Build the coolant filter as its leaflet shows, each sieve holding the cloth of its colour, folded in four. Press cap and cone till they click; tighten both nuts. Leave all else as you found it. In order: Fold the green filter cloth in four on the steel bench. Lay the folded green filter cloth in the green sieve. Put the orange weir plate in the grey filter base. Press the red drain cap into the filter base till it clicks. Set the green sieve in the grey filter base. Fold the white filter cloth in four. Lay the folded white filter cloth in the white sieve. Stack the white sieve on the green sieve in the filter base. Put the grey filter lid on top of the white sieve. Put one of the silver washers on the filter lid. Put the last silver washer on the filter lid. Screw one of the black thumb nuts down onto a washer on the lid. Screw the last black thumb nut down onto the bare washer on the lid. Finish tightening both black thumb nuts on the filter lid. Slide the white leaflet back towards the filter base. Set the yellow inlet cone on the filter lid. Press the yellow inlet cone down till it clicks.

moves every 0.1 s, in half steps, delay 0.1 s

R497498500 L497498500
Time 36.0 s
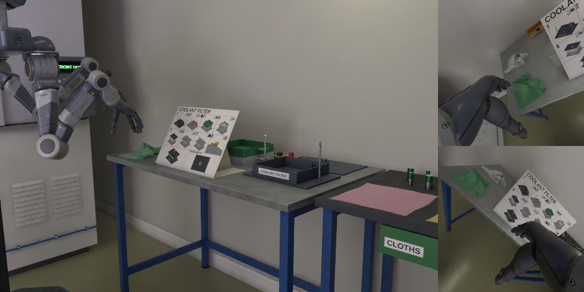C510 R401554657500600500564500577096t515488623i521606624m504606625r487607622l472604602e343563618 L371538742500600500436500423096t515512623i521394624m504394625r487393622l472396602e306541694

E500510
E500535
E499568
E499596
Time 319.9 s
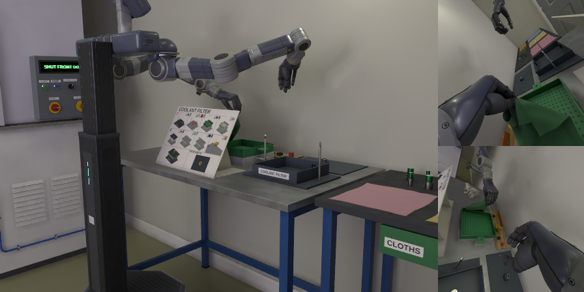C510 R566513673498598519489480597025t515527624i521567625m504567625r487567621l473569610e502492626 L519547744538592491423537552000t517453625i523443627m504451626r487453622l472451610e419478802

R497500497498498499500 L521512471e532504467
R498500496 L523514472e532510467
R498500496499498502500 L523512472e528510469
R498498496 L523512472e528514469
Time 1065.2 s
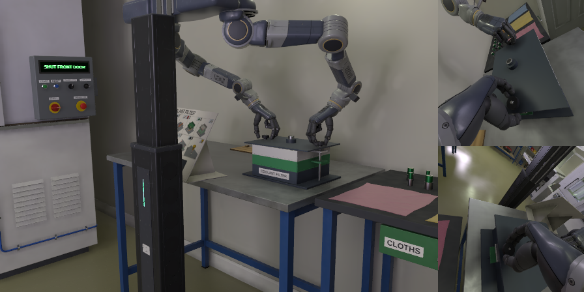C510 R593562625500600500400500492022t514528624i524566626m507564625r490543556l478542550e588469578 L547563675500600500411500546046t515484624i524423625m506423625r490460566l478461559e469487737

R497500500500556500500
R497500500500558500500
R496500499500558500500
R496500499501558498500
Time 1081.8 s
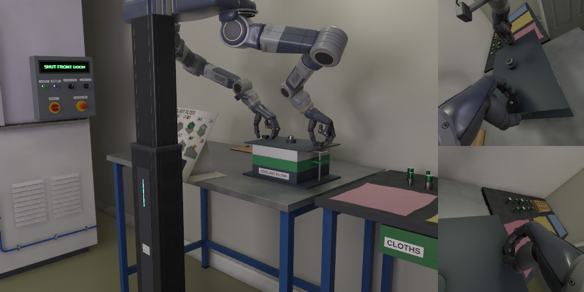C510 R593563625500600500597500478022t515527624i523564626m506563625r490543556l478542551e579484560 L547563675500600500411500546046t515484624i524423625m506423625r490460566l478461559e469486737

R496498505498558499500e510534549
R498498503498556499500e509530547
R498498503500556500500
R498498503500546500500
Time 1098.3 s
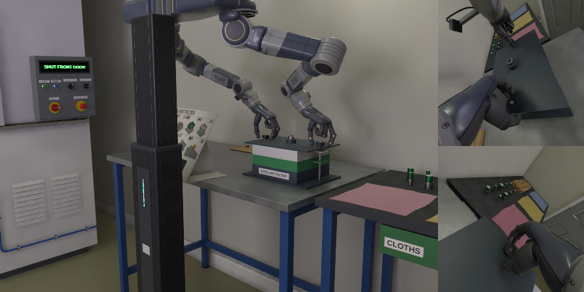C510 R593563625500600500589500455045t515517625i523577625m507577626r490540566l479539559e582486567 L547563675500600500411500546046t515484624i524422625m506423625r490460566l478461559e469487737

R497498500501436498500
R497498500501436498500
R497498500500434500500e492442465
R498498499500434500500e482454458
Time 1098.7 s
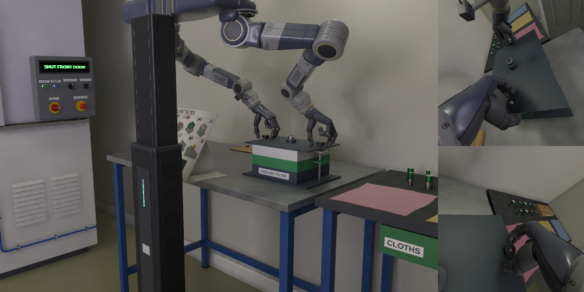C510 R593563625500600500600500503045t515517625i523577625m507577626r490540566l479539559e581475559 L547563675500600500411500546046t515484624i524422625m506423625r490460566l478461559e469487737

R496498499502436501500e471472447
R496498499502436501500e469474448
R498498499502434501500
R500498500500434500500
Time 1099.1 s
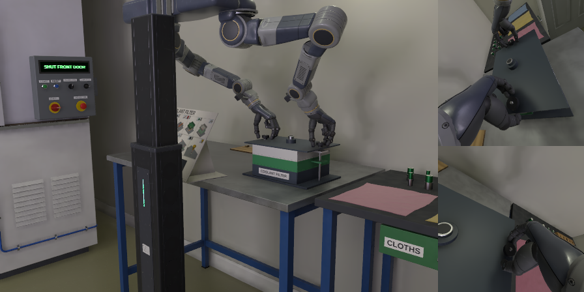C510 R593563625500600499586500551045t515517625i523577625m507577626r490540566l479539559e576467549 L547563675500600500411500546046t515484624i524422625m506423625r490460566l478461559e469487737

R499498502501436498500
R498498503502436501500
R497498500502434501500
R497496500502434501500
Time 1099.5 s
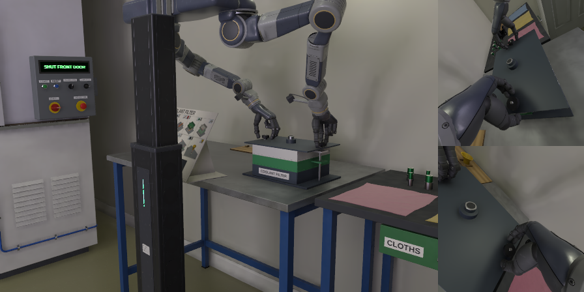C510 R593563625500600499551500586045t515517625i523577625m507577626r490540566l479539559e575456549 L547563675500600500411500546046t515484624i524423625m506423625r490460566l478461559e469487737

R497498500502436501500
R497498500500436500500e515490530
R497498500500434500500
R496498502500434500500e516512525
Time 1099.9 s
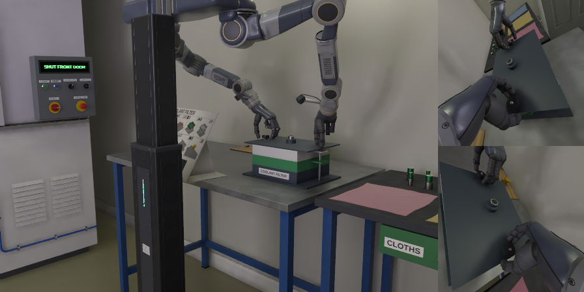C510 R593563625501600500503500600045t515517625i523577625m507577626r490540566l479539559e578450555 L547563675500600500411500546046t515484624i524423625m506423625r490460566l478461559e469487737

R496498502502436501500e511524511
R496498502500436503500e509538505
R496498499499434502500e511548509
R496500499500434500500e510552510
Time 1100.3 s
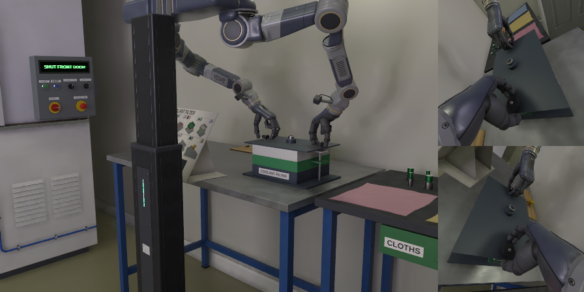C510 R593563625500600500454500589045t515517625i523577625m507577626r490540566l479539559e580455558 L547563675500600500411500546046t515484624i524423625m506423625r490460566l478461559e469487737

R497500500500436500500e514552521
R497498500498436499500
R497498500498434499500
R496498502499434502500
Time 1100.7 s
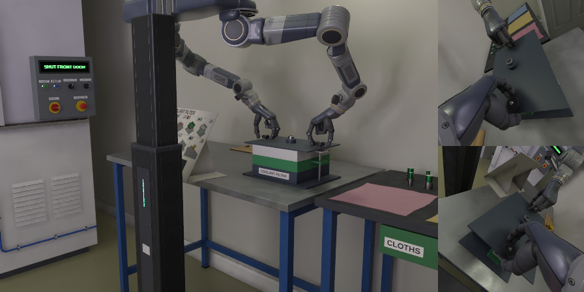C510 R593563625501600500413500550045t515517625i523577625m507577626r490540566l479539559e584465565 L547563675500600500411500546046t515484624i524423625m506423625r490460566l478461559e469486737

R496498502499436502500
R496498502500436500500
R496498499500434500500e510514549
R496498499498434499500e508522545
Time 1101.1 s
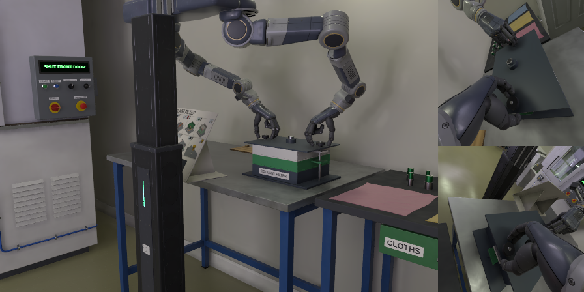C510 R593563625500600500400500508045t515517625i523577625m507577626r490540566l479539559e587466575 L547563675500600500411500546046t515484624i524423625m506423625r490460566l478461559e469486737

R496500499498436499500
R497498500500436500500
R497498500500434500500
R497498500498452499500
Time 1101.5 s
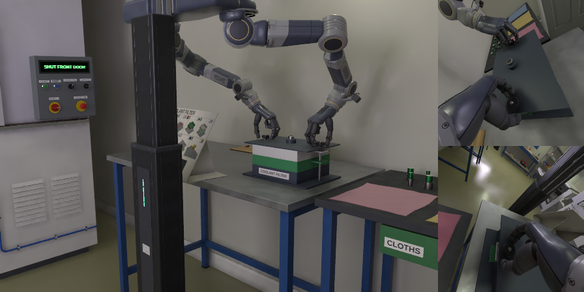C510 R593563625499600500409500459045t515517625i523577625m507577626r490540566l479539559e589468584 L547563675500600500411500546046t515484624i524423625m506423625r490460566l478461559e469486737

R497498500498480499500
hold
hold
Rt500505500i500495500m500494499
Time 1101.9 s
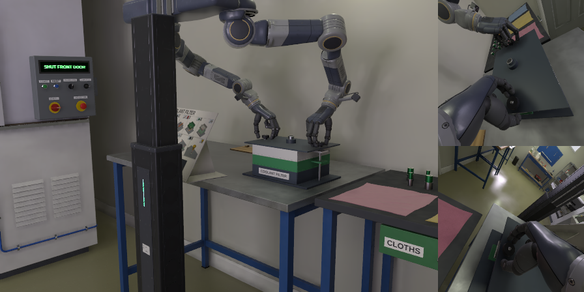C510 R593563625500600500416500446045t515517625i523577625m507577626r490540566l479539559e589467588 L547563675500600500411500546046t515484624i524422625m506423625r490460566l478461559e469486737

hold
Rt500505500m500494500
Rt500505500i500496500m500495500
Ri500496500m500495500
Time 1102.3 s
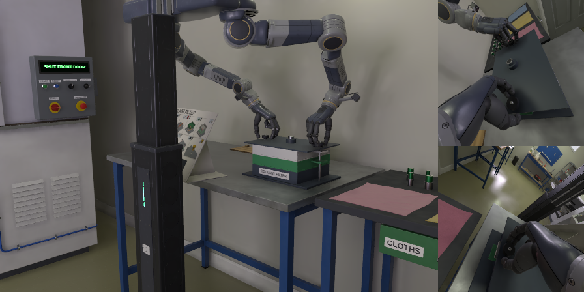C510 R593563625500600500416500446035t516522625i523572625m507571625r490540566l479539559e589467588 L547563675500600500411500546046t515484624i524423625m506423625r490460566l478461559e469486737

Rt499505500i500496500m500495500
Rt499505500i500496500m500499500
Rt500505500i500495500
Rt501508498i500497499m500495498
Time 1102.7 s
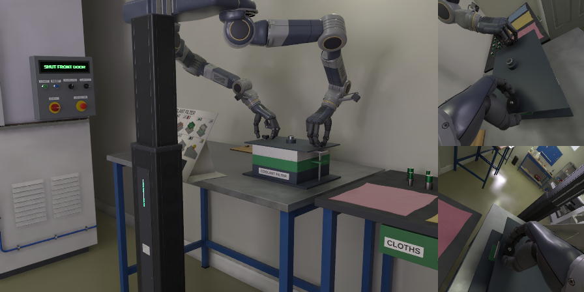C510 R593563625500600500416500446027t515526625i524568626m507568626r490540566l479539559e589467588 L547563675500600500411500546046t515484624i524423625m506423625r490460566l478461559e469486737

Rt502521493i499491497m499488496r500500498l500500498
Rt503526491i498488496m499486495r500500497l501500497
hold
Ri498487497m500486495r500500497l501501497
Rt502525491r500500497
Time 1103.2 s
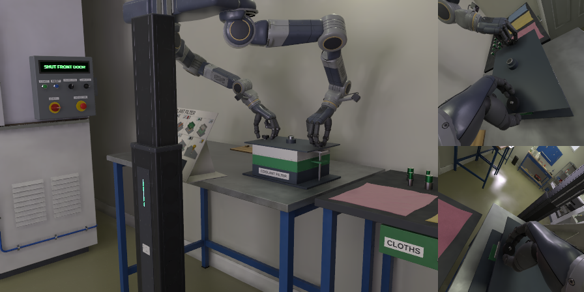C510 R593563625500600500416500446023t515528624i524567625m506566625r490540563l479539557e589467588 L547563675500600500411500546046t515484624i524422625m506423625r490460566l478461559e469486737

Rt502526490i498487496l500500498
Rt502527490m499485494r500500497l500500498
Ri498487496l500500498
R497498500500502500500r500501497l500501498
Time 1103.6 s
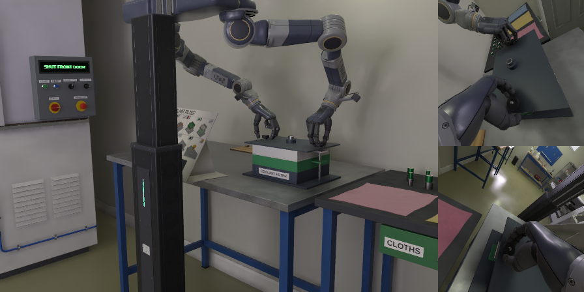C510 R593563625500600500416500446023t515528624i524566625m506566625r490540560l479540554e589467588 L547563675500600500411500546046t515484624i524423625m506423625r490460566l478461559e469486737

R497498500500516500500l500501498
R496500499501528498500t503528490
R496500499501520498500t503528489i498486496r500501499l500501499
hold
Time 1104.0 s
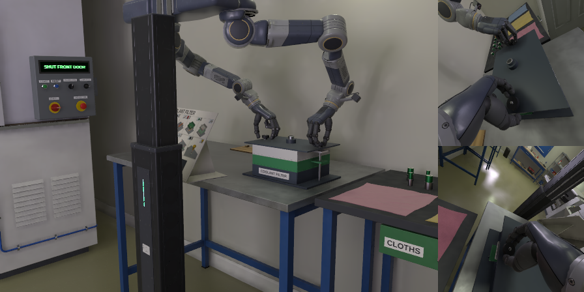C510 R593563625500600500409500458023t515528624i524566625m506565625r490541557l478541552e589467586 L547563675500600500411500546046t515484624i524422625m506423625r490460566l478461559e469486737

Rt504533487i497484495m500483493r499501499l500501499
R497498500t505535485i497483494m500482492r499501499
R497498500500504500500
R497500500500526500500r500501499
R497500500500548500500
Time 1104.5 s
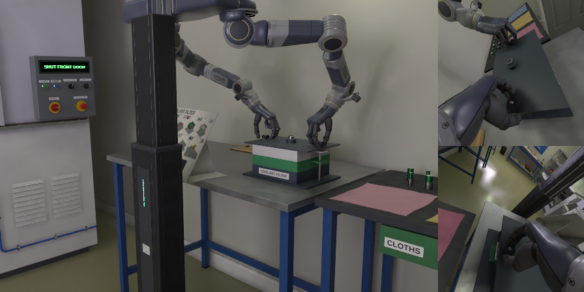C510 R593563625500600500408500461022t515528624i524566625m507565625r490542556l478542551e589467585 L547563675500600500411500546046t515484624i524423625m506423625r490460566l478461559e469486737

R497498498500556500500
R497498498501556498500
R496498499501556498500
R497498500500556500500
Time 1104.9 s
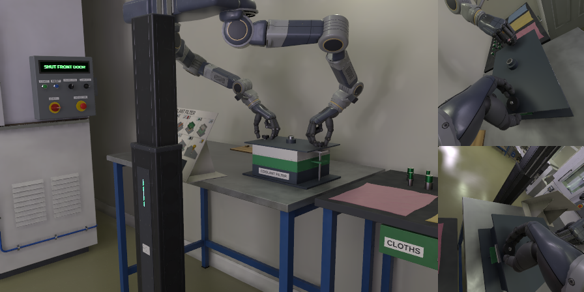C510 R593563625500600500400500502022t513528624i524566625m507565625r490543556l478542551e588469577 L547563675500600500411500546046t515484624i524422625m506423625r490460566l478461559e469486737

R497498500500556500500
R497498500500558500500
R497498500500558500500
R496498502501550498500t508535485
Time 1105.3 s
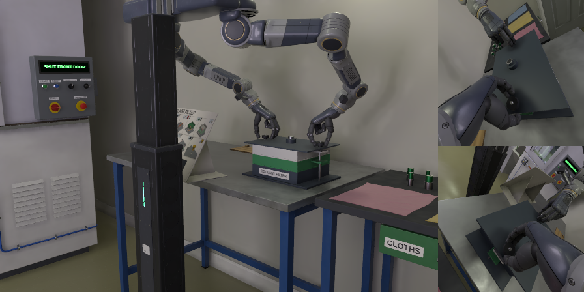C510 R593563625500600499411500545022t513528624i524566625m507565625r490543556l478542551e585469566 L547563675500600500411500546046t515484624i524423625m506423625r490460566l478461559e469486737

R496498502501530498500
hold
Rt510535485
hold
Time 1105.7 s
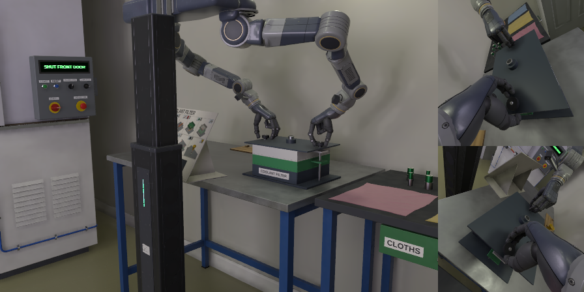C510 R593563625500600500420500560022t513528624i524566625m507565625r490543556l478542551e582468560 L547563674500600500411500546046t515484624i524423625m506423625r490460566l478461559e469486737

R496498499500504500500
R496498499500520500500
R496498499500538500500
R496498499500546500500
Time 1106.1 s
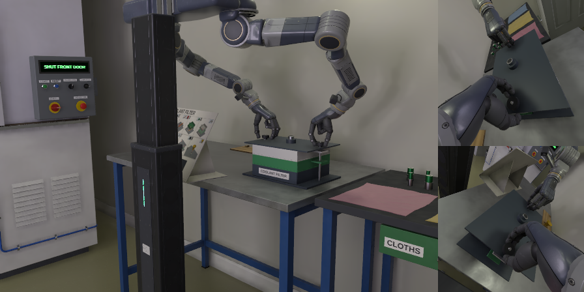C510 R593563625500600500427500568022t514528624i524566625m507565625r490543556l478542551e581468558 L547563675500600500411500546046t515484624i524423625m506423625r490460566l478461559e469486737

R496498499500546500500
R494498501501546498500
R494498501501546498500
R494498501500546500500t511536484i497483494
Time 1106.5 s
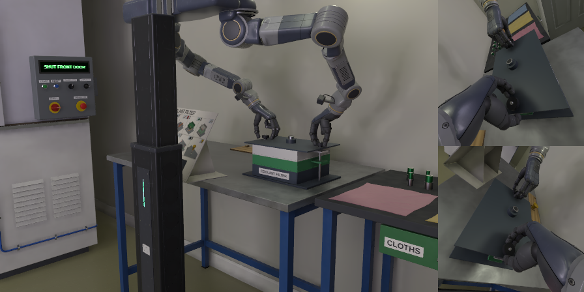C510 R593563625500600500455500589022t513528624i524565625m507565625r490543556l478542551e577466551 L547563674500600500411500546046t515484624i524423625m506423625r490460566l478461559e469486737

R496498502500542500500
R496498502500524500500
R496498502500508500500
hold
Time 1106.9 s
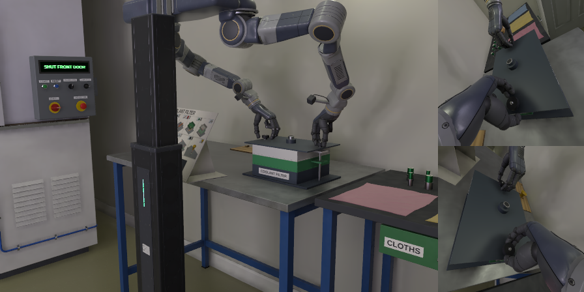C510 R593563625500600500477500597021t512529624i525565625m507565625r490543556l478542551e575463548 L547563674500600500411500546046t515484624i524423625m506423625r490460566l478461559e469486737

Rt513535484i496483494
R494498501500504500500
R494498501500522500500
R494498501500538500500
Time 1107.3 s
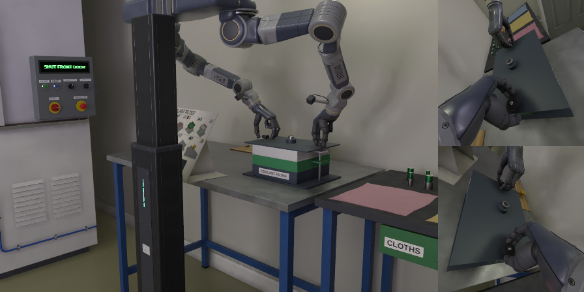C510 R593563625500600500481500598021t513529624i523565625m507564625r490543556l478542551e575463547 L547563675500600500411500546046t515484624i524422625m506423625r490460566l478461559e469486737

R494498501500544500500t514536484
R493498502500546500500
R493498502500548500500
R495498503500542500500
